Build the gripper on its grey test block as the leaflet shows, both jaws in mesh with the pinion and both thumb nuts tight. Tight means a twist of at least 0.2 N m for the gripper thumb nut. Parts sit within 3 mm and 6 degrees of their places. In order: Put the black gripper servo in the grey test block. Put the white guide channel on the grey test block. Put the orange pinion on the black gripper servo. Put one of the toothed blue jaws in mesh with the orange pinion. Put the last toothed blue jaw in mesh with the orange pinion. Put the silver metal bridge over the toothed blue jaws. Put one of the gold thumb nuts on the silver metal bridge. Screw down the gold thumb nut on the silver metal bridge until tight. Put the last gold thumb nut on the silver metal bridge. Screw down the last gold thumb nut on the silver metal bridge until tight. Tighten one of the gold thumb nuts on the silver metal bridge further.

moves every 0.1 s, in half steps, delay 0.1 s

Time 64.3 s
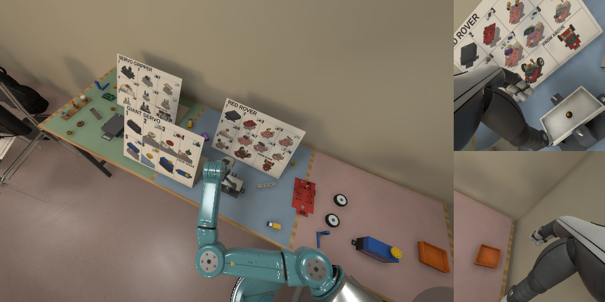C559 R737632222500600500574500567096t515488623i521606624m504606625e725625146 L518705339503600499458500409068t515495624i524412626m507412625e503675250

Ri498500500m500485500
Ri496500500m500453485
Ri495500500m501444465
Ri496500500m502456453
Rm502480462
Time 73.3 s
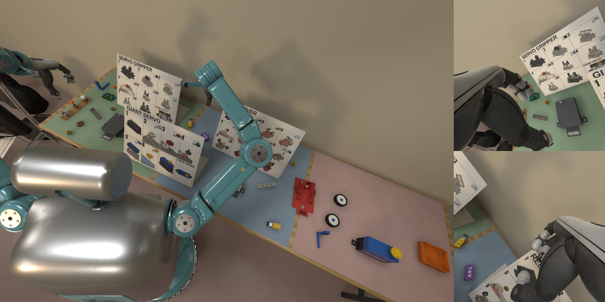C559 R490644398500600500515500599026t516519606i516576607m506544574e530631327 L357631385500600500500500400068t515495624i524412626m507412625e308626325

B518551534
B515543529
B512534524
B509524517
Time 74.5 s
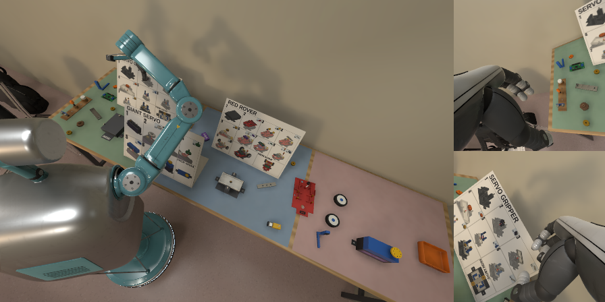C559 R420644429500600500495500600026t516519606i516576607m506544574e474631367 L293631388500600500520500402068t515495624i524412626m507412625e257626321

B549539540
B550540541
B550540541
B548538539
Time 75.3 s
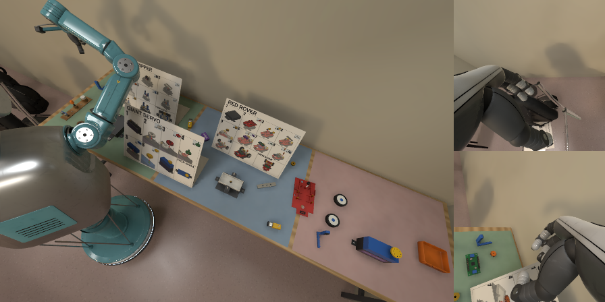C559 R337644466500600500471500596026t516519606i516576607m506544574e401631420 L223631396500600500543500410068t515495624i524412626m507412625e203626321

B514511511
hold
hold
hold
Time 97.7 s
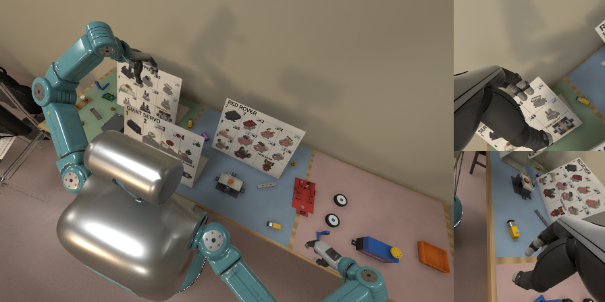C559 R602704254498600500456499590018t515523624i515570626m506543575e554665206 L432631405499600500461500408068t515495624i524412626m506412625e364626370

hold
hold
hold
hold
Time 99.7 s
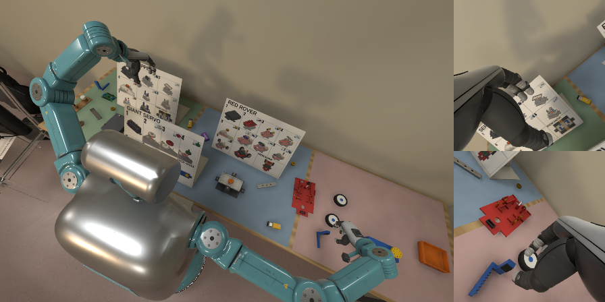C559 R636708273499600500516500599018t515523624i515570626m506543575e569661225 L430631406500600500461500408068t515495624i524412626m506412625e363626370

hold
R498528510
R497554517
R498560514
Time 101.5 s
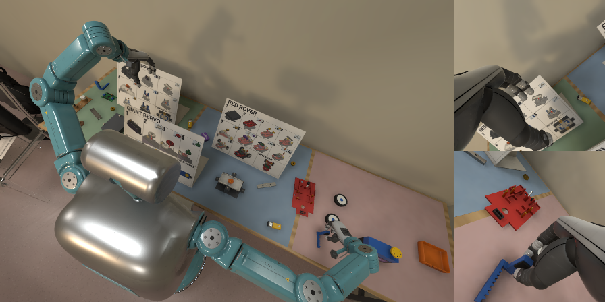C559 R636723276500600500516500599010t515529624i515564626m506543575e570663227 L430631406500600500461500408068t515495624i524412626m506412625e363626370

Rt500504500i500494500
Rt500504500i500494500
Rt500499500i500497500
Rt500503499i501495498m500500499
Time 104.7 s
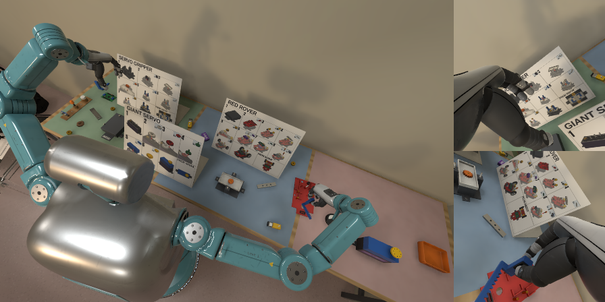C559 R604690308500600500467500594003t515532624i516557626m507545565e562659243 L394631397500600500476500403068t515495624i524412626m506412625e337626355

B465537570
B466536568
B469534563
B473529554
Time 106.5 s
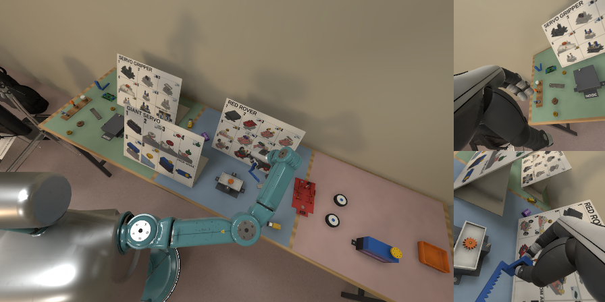C559 R547690343501600500436500577003t515532624i516557626m507545565e528659270 L321631360500600500508500400068t515495624i524412626m506412625e278626297

R413504488500464500500
R410510487499462503500
R411518489499462503500
R424540491499466503500
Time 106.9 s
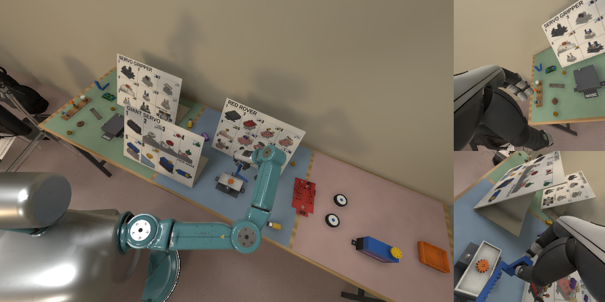C559 R529692340501600500419501558003t515532624i516557626m507545565e528660265 L321631360500600500509500400068t515495624i524412626m506412625e278626297

R443562493498474501500
R468568494498486501500
R489556496
R499532498501500502500
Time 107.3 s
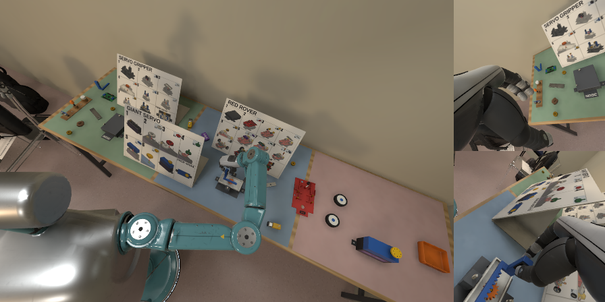C559 R517703339501600499409501542003t515532624i516557626m507545565e528660263 L321631360500600500508500400068t515495624i524412626m506412625e278626297

hold
hold
R501500502
R501502502
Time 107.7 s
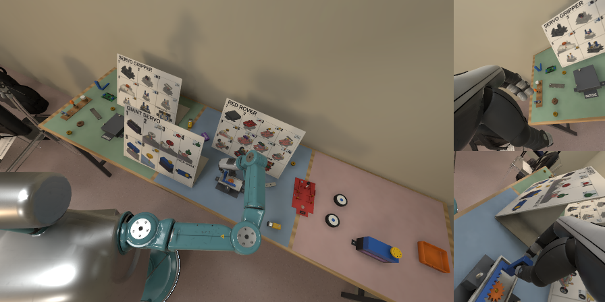C559 R517707339500600500409500542003t515532624i516557626m507545565e528660263 L321631360500600500508500400068t515495624i524412626m506412625e278626297

R499512503
R499520503499502503500
R499520503
R498514501
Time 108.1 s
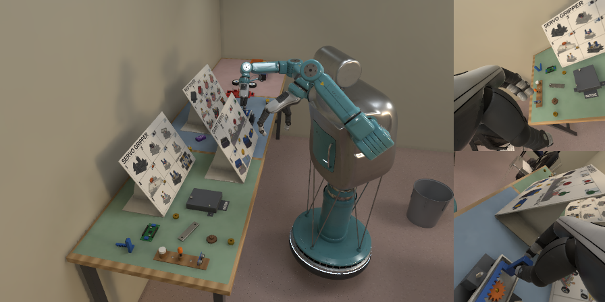C535 R519727688501600499476500403003t515532624i516557626m507545565e591677713 L536649492500600500596500528068t515495624i524412626m506412625e606643462

R499510498
R500510500
Re498506501
hold
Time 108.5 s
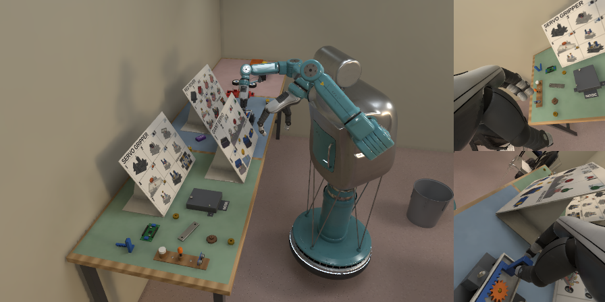C535 R519729687501600499476499403003t515532624i516557626m507545565e591677713 L536649492500600500596500528068t515495624i524412626m506412625e606643462

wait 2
Rt500504499i500496499
Rt501500500i500499500
Rt500499500i500501500
Rt500498500i500502500
Rt500498500i500502500
Rt500497500i500503500
Rt500494500i499509500m500499503
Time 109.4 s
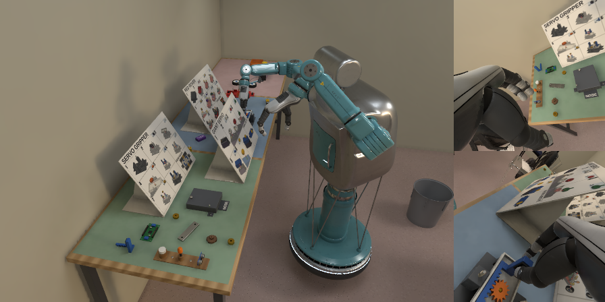C535 R519730687501600499476499403007t515530624i516559626m507545565e591678713 L536649492500600500596500528068t515495624i524412626m506412625e606643462

Rt500496500m500499505
Rt500498500m500501504
Ri500502499m500501504
Rm500500502
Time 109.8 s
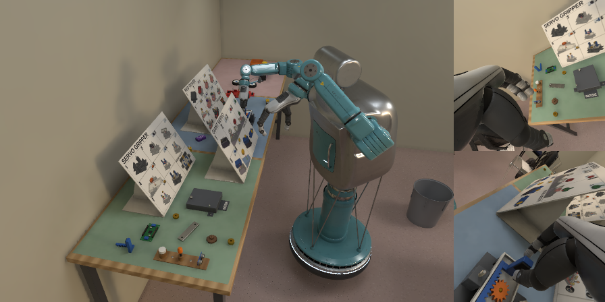C535 R519730687501600499476499403015t515526624i515567626m507544569e591678713 L536649492500600500596500528068t515495624i524412626m506412625e606643462

Rm500500502
R500496500m500500502
R500490500
R500476500
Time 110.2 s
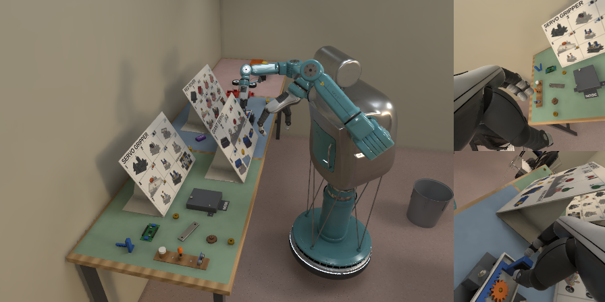C535 R519729687501600499476499403015t515526624i515567625m507545571e591678713 L536649492500600500596500528068t515495624i524412626m506412625e606643462

R500464500m500499501
R500452500
R500446500m500499501
R500456500m499500501
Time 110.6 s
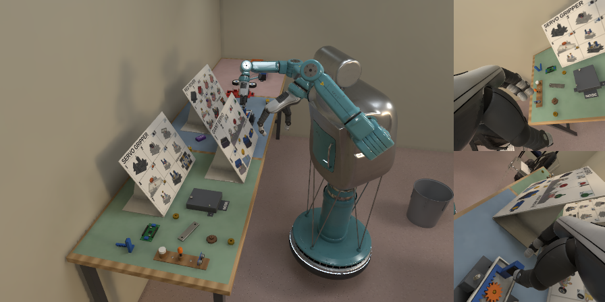C535 R519722687501600499476499403015t515526624i515567625m507544573e591678713 L536649492500600500596500528068t515495624i524412626m506412625e606643462

R500478500
hold
hold
hold
Li499499500m500501500
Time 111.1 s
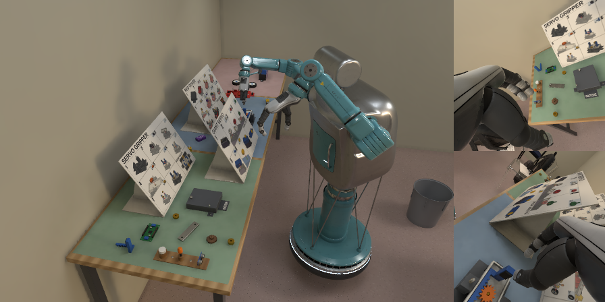C535 R519716687501600499476499403015t515526624i515567625m506544574e591677713 L536649492500600500596500528068t515495624i524412626m506412625e606643462

Lt500504500i498495500m499513496
Lt500510500i495489500m498534480
Lt500514499i494487499m499541462
Lt500513498i493488498m501531458
hold
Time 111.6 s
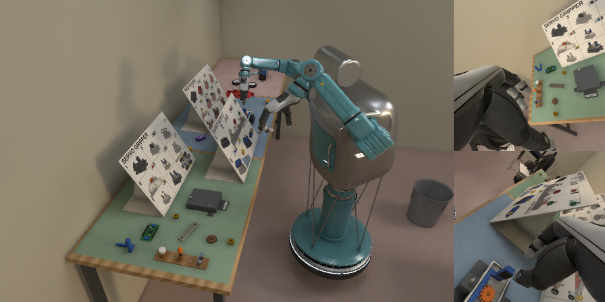C535 R519716687501600499476499403015t515526624i515567625m506544574e591677713 L536649492500600500596500528067t515506624i519399625m505450598e606643462

Lt500504499
Lm500501494
Lm500500495
hold
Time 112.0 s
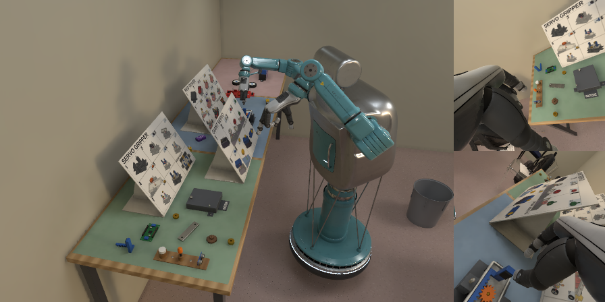C535 R519716687501600499476499403015t515526624i515567625m506544574e591677713 L536649492500600500596500528071t515512623i515394624m506457578e606643462

R500498500 L499500498t500494502i500501501
R500474500 L500504484500504500500t500486502i500507502
R500444500 L497506466500508500500t500483502i500511502
R499420496 L497506468500508500500t500487500i500512501
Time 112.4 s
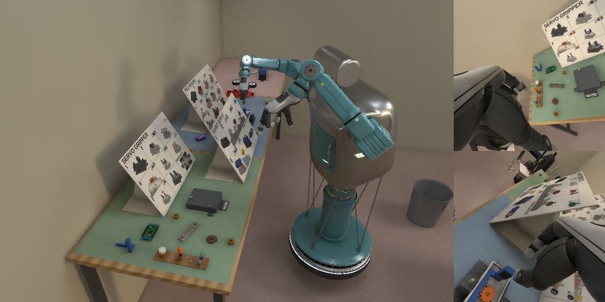C535 R519714688501600499476499403015t515526624i515567625m506544574e590677713 L536649491500600500596500527065t515507624i515397625m506457574e607644461

R498406492500502500500 Lt500491499i500507499
R494404479500508500500 Lt500490499
R489408461500516500500 Lt500486500i500505499
R484418442502524499500 Lt500486500i500510499
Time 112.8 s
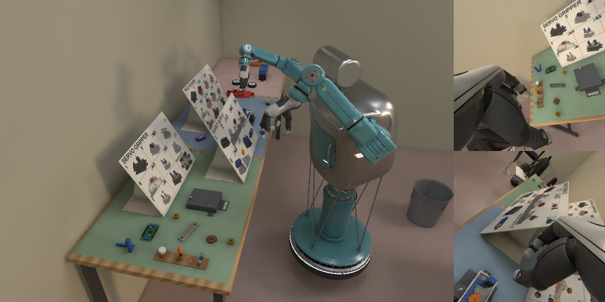C535 R518693684500600499472499404015t515526624i515567625m506544574e584675711 L536650487500600500597500523041t515490624i515410626m506457574e608646460

R480428429502528499500 Lt500489500i500512500
R478436421500532500500 Lt500498500i500512500
R477442417500534500500 Lt500499500i500511500
R478446413500536500500 Lt500499500i500505500
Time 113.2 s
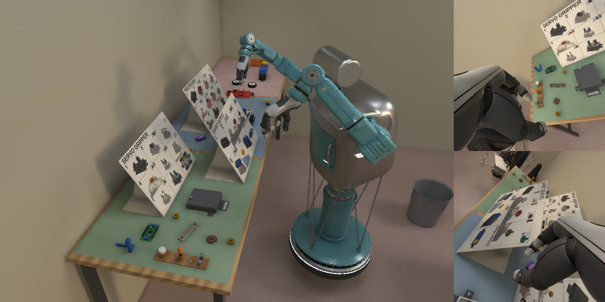C535 R515679671500600500455500411015t515526624i515567625m506544574e577673709 L536650487500600500597500523024t515478624i515422625m506457574e608646460

R478448413498536501500e449476473 Li500504500
R476448413498536501500e450470468 Li500503500
R476450413498536501500e444460462 Lt501490498i501512498m500500498
R477450411500536500500 Lt500501500i500501500m500499500
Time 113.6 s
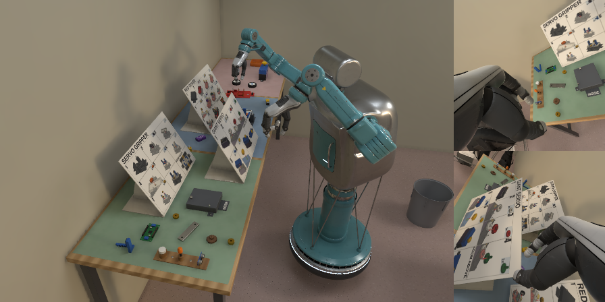C535 R510668653500600500433500426015t515526624i515567625m506544574e565668704 L536650487500600500597500523020t515478624i516429625m506457574e608645460

R477452411500536500500 Lt500501500m500500501
R479452410498536501500 Lt499504501i499495501
R481454410498536501500
R483458409501534502500
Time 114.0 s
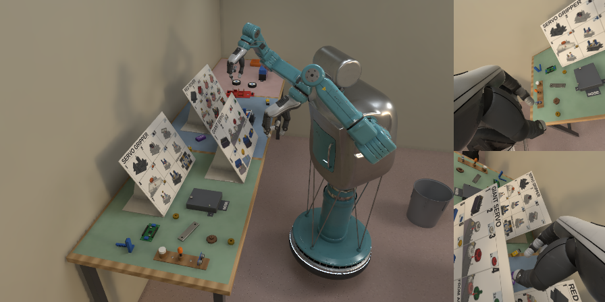C535 R505657633501600500416500446015t515526624i515567625m506544574e552658692 L536650487500600500597500523018t515477624i516430625m506457574e608646460

R488466412501532502500
R494476425501526502500e478456442
R497484445500520500500
R500492469500512500500
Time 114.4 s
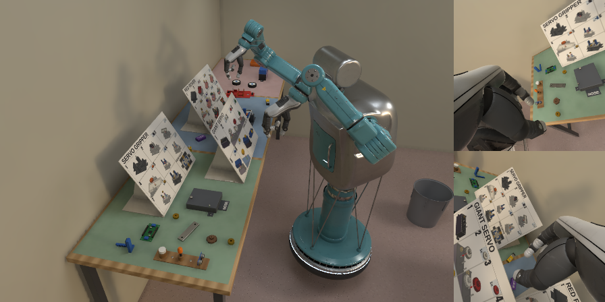C535 R503649614500600500405500468015t515526624i515567625m506544574e544646674 L536650486500600500597500523019t515477624i515430625m506457575e608645460

R499498488 L500500500
hold
hold
hold
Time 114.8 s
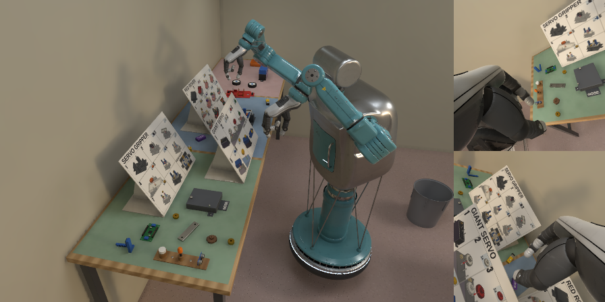C535 R502649611500600500404500472015t515526624i515567625m506544574e543645673 L536650487500600500597500523019t515477624i515430625m506457575e608645460

B504504494
B511513482
B519524468
B527534456
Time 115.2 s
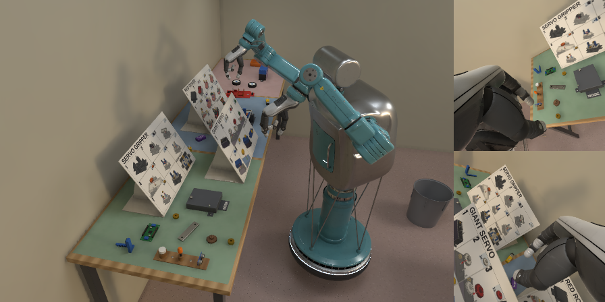C535 R502649612500600500403500474015t515526624i515567625m506544574e544645673 L532649487500600500598501521019t515477624i515430625m506457575e604645458

B534541447
B538545441
R498502499 B539546438
B538544440
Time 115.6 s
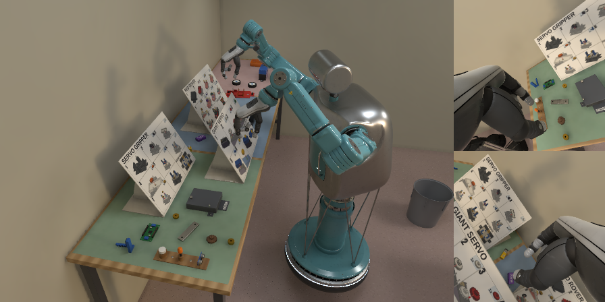C535 R497649614500600500400500492015t515526624i515567625m506544574e550645665 L505650485500600500600500503019t515477624i515430625m506457575e565645443

B534540446
B529534455
B521525466
B512515479
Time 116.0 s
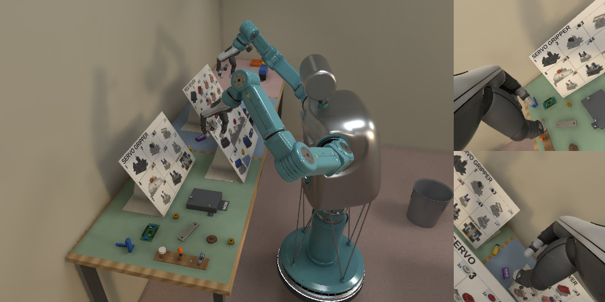C535 R493649616500600500400500507015t515526624i515567625m506544574e554645660 L480650488500600500599500487019t515477624i515430625m506457575e537645438

B504507491
B503509490
B506520478
B511534462
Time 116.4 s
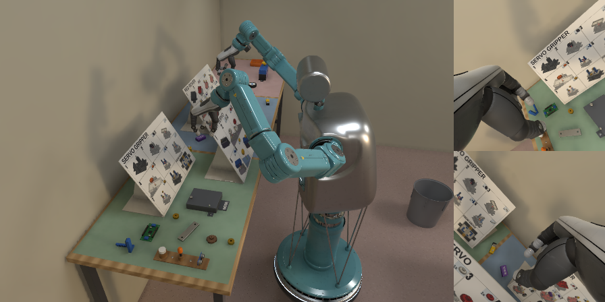C535 R494649617500600500401500511015t515526624i515567625m506544574e555645659 L476649490500600500599500484019t515477624i515430625m506457575e532645437

B515545450
B518553442
B520557438
B520557438
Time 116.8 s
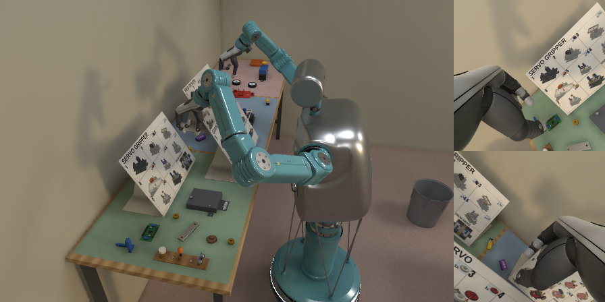C535 R498649616500600500404500527015t515526624i515567625m506544574e566645645 L459650493500600500595500468019t515477624i515430625m506457575e502645431

B519553441
B516547448
B512538458
B508526470
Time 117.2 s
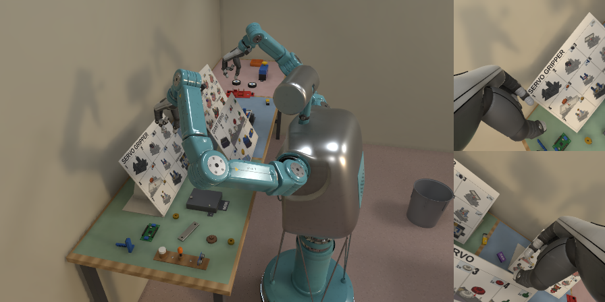C535 R501649614500600500409500542015t515526624i515567625m506544574e572645634 L443650498500600500589500453019t515477624i515430625m506457575e480645431

B504513485
hold
hold
hold
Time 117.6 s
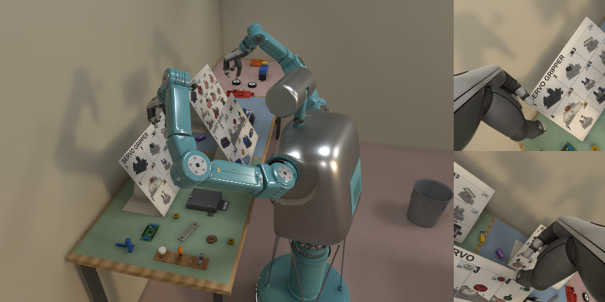C535 R502649613500600500412500547015t515526624i515567625m506544574e574645629 L438650501500600500586500448019t515477624i515430625m506457575e471645432

hold
hold
hold
L499504496500502500500
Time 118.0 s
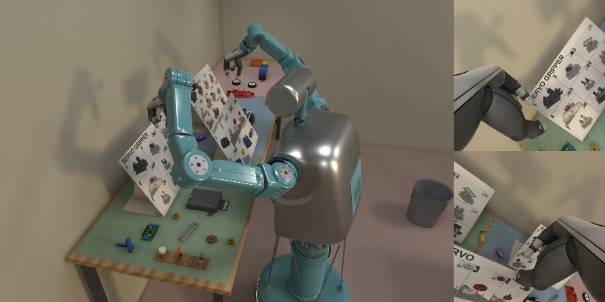C535 R502649614500600500412500547015t515526624i515567625m506544574e574645629 L439650501500600500586500449019t515477624i515430625m506457575e471645432

L489526482500512500500
L476552465500522500500
L465574450500532500500
L461584442500538500500
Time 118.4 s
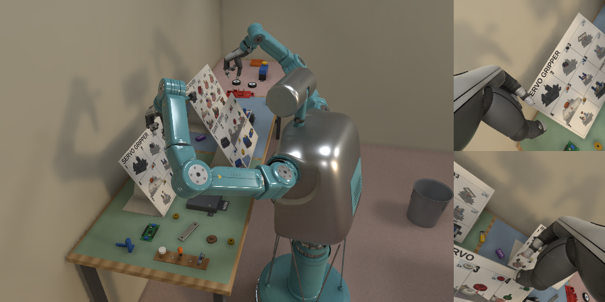C535 R502649613500600500412500547015t515526624i515567625m506544574e574645629 L435657496499600500579500439019t515477624i515430625m506457575e471650427

L460586440500538500500
L460586440499538498500
L459586441499538498500
L459588441500538500500
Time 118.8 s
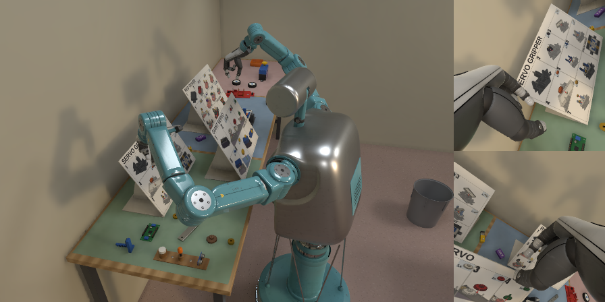C535 R502649613500600500412500547015t515526624i515567625m506544574e574645629 L427676483500600500559500419019t515477624i515430625m506457575e474664414

L459588441500540500500
L460586440500540500500e510520483
L461586442500538500500
L459586441501538502500
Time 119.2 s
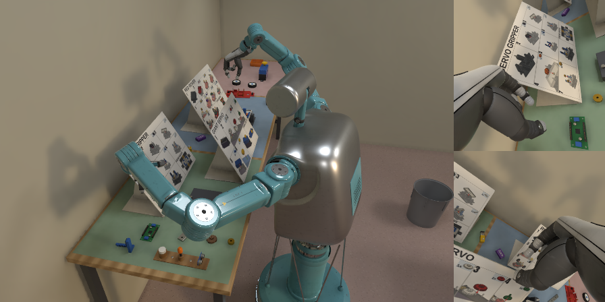C535 R502649613500600500412500547015t515526624i515567625m506544574e574645629 L418695471500600500534500406019t515477624i515430625m506457575e477671409

L459588441501540502500
L460588440500540500500
L462584444498538501500
L463578448498536501500
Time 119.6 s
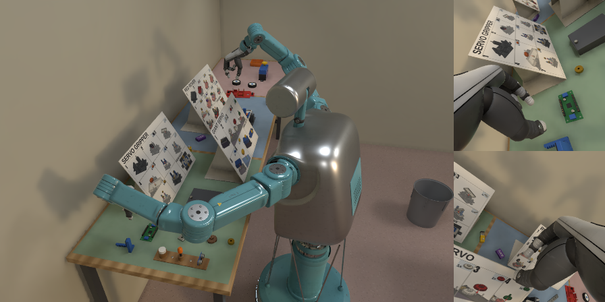C535 R502649613500600500412500547015t515526624i515567625m506544574e574645629 L410713458501600501506501400019t515477624i515430625m506457575e475676412

L469564457498528501500
L479548469499522502500
L489526482
L496508495498504501500
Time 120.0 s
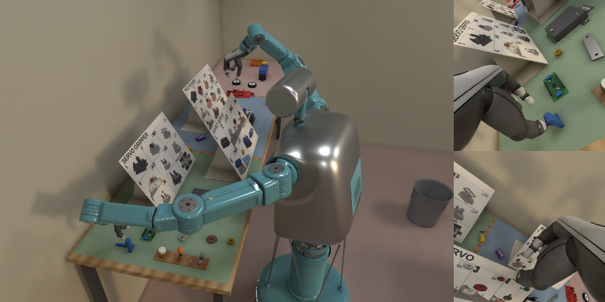C535 R502649613500600500412500547015t515526624i515567625m506544574e574645629 L404726450500600501486501401019t515477624i515430625m506457575e467680423

hold
L498498501
hold
hold
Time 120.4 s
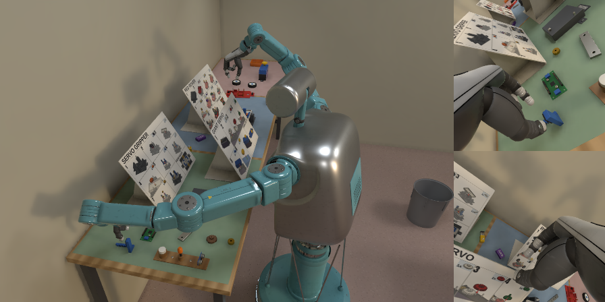C535 R502649613500600500412500547015t515526624i515567625m506544574e574645629 L404726449500600500486500401019t515477624i515430625m506457575e466680425

L500528508
L500554516
L500560516
L500550508
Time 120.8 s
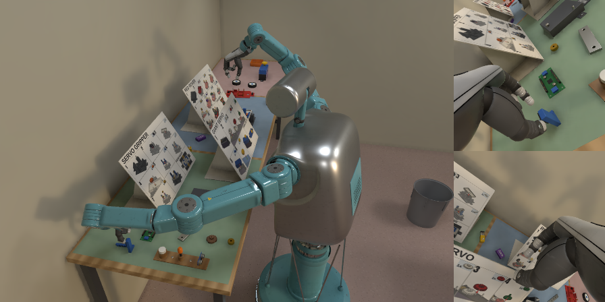C535 R502649613500600500412500547015t515526624i515567625m506544574e574645629 L404733451500600500486500401019t515477624i515430625m506457575e466682426

L501538502
L500526500
L500512500
hold
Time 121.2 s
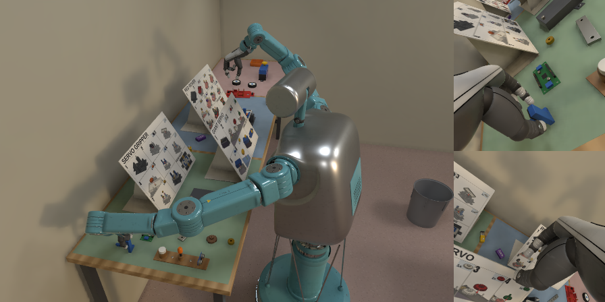C535 R502649613500600500412500547015t515526624i515567625m506544574e574645629 L404741452500600500486500401019t515477624i515430625m506457575e466686427

hold
Lt500497500i500503500
Lt500494500i500505500
Li500505500
Lt500495500i500506500
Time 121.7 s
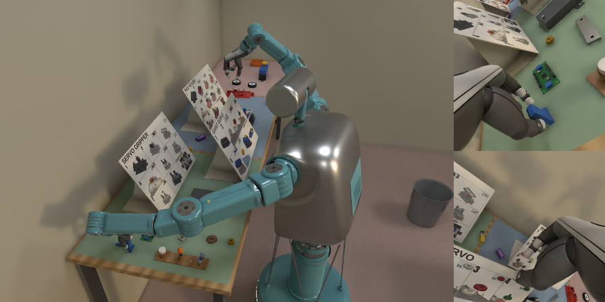C535 R502649613500600500412500547015t515526624i515567625m506544574e574645629 L404741452500600500486500401014t515474624i515433626m506457575e466686427

Lt500496500i500506500
Lt500496500i500506500
Lt500496500i500506500
Lt500499499i500502499
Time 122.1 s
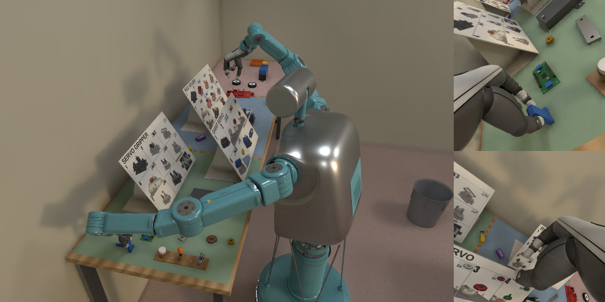C535 R502649613500600500412500547015t515526624i515567625m506544574e574645629 L404741452500600500486500401007t515469625i515439626m506457575e466686427

Lt501496499i501506498m500500498
Lt501493498i501507497m500500497
hold
Lm500500497
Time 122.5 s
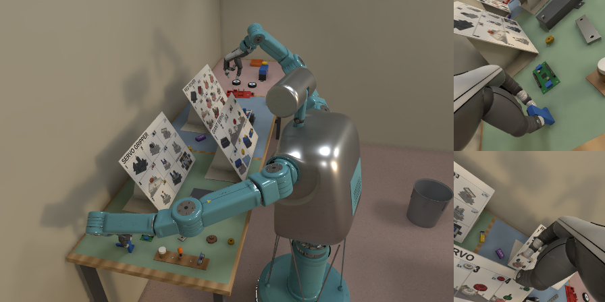C535 R502649613500600500412500547015t515526624i515567625m506544574e574645629 L404741452500600500486500401006t515469624i516441625m506457573e466686427

Lm500500497
Lm500500497
hold
L500498500m500500497
L500484500
L500466500500498500500
